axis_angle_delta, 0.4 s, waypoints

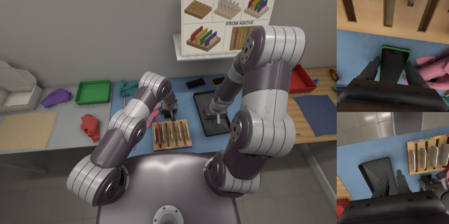R 333 -231 991, 1 0 -100, -7 100 0, 24. L 501 -34 815, 22 0 -98, -1 100 0, 70. Base. Head -3 60. Camera 9 -5 1676, 49 -2 -87, -5 -100 0

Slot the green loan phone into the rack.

right rotation: -0.92 -0.05 -0.40 0.1
left position: -1.3 0.8 9.3; rotation: -0.14 -0.98 0.09 11.2; gripper: 5.6
head: -0.1 -0.1
